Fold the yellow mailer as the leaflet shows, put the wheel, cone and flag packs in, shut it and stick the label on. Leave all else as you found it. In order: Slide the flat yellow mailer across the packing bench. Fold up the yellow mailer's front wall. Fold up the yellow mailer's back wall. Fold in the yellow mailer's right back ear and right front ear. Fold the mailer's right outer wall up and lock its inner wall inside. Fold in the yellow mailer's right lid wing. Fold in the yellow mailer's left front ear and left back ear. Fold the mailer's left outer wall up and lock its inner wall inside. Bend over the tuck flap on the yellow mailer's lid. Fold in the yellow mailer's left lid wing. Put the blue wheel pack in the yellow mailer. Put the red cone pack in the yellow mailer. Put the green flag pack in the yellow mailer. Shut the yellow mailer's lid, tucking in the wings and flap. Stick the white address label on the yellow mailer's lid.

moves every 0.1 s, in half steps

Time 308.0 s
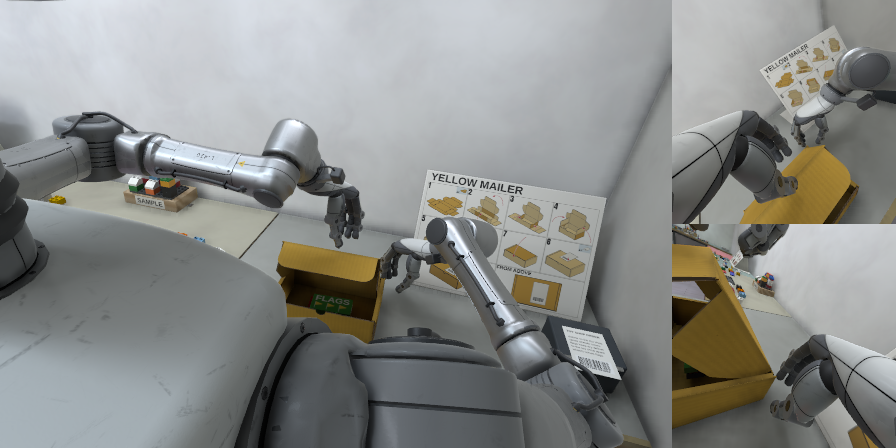C531 R540643434475597501448485584030t515528634i525574635m507574635r489574632e575609327 L513603418516598485444496417029t515472634i525427635m507426636r489426631e401559411

R467514498 L527498487e530500499
R485500489 Le500498500
R489498487
hold
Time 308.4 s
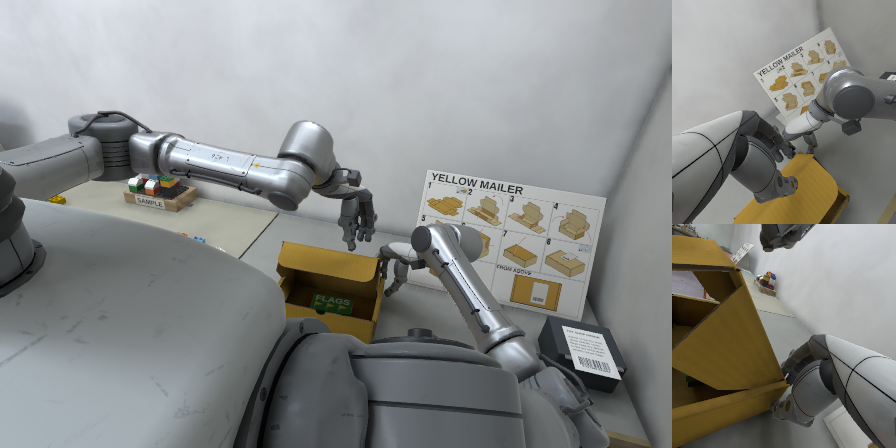C531 R536645434476597502448485584030t515528634i525574635m507574635r489574632e573611326 L517603417516598485444497417029t515472634i525427635m507426636r489426631e404558411

hold
hold
hold
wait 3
L497496499
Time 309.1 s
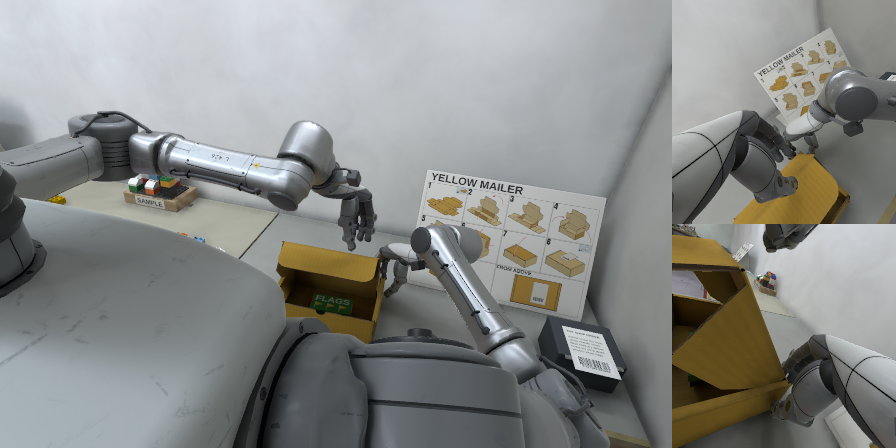C531 R536645433475597502448485584030t515528634i525574635m507574635r489574632e573611326 L517603417516598485444497417029t515472634i525427635m507426636r489426631e404558411

hold
hold
hold
L495512483516500496500t500503500i500497501m500497500r500497500
